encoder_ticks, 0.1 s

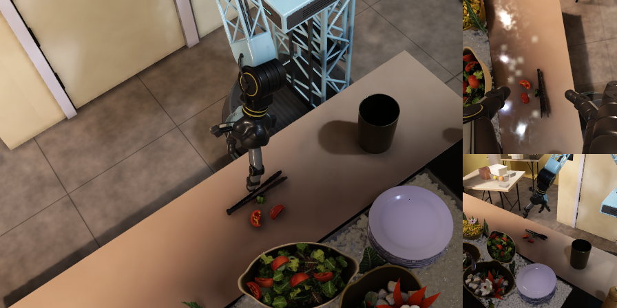R joints -31 34 31 107 -54 41 -161, 529 526 185, 36 4 -93, -19 -97 -12, 107, tips 0 -70 176, 30 123 159, 0 60 178, -30 123 159. Torso joints 566. Camera 851 1240 1506, -21 -48 -85, -82 56 -12
1699,2435,2397,3266,1430,2514,218,107,0,-70,176,30,123,159,0,60,178,-30,123,159,566

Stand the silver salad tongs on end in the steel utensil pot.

1697,2491,2387,3228,1402,2523,168,89,0,-61,176,30,124,157,0,48,178,-30,124,157,566
